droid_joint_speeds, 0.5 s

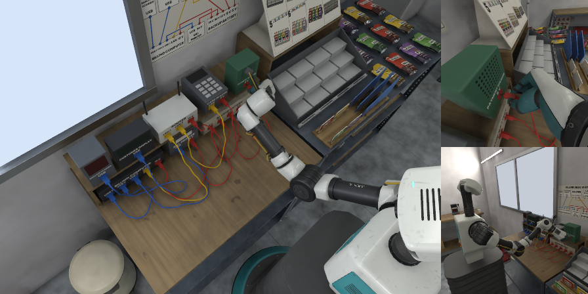R joints 46 -10 71 -49 -82 105, 674 -262 1000, 65 -3 -76, -6 -100 -1, 1, tips 16 35 124, 16 56 126, 6 45 63, -10 43 55, -22 42 51. Torso joints 332. Base. Camera 162 412 1967, 35 -36 -86, -66 -75 5

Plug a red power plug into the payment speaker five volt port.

[0.03, 0.01, -0.07, 0.01, 0.02, 0.03, 1.00, 0.000, 0.000, 0.000, 0.000, 0.000, 0.000, 0.000, 0.000, 0.000, 0.000, 0.000, 0.000, 0.000, 0.000, 0.000, 0.000, 0.000, 0.000, 0.000]
